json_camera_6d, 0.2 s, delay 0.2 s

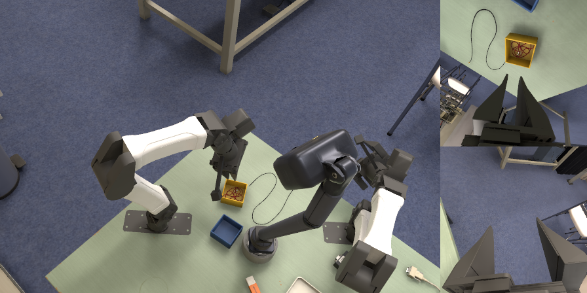R 420 10 1238, -10 -35 93, 74 -65 -16, 75. L 32 89 1140, 27 39 88, -91 -19 37, 20. Camera 1106, 7 -57 -82
{"right": {"position": [0.420, 0.010, 1.238], "rotation": [-0.662, -0.677, -0.321, 0.743, -0.649, -0.162], "gripper": 0.075}, "left": {"position": [0.032, 0.089, 1.140], "rotation": [-0.308, 0.903, -0.300, -0.911, -0.189, 0.367], "gripper": 0.020}}

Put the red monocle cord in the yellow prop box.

{"right": {"position": [0.421, 0.010, 1.239], "rotation": [-0.661, -0.678, -0.321, 0.744, -0.648, -0.162], "gripper": 0.075}, "left": {"position": [0.029, 0.087, 1.135], "rotation": [-0.309, 0.902, -0.302, -0.911, -0.190, 0.365], "gripper": 0.020}}
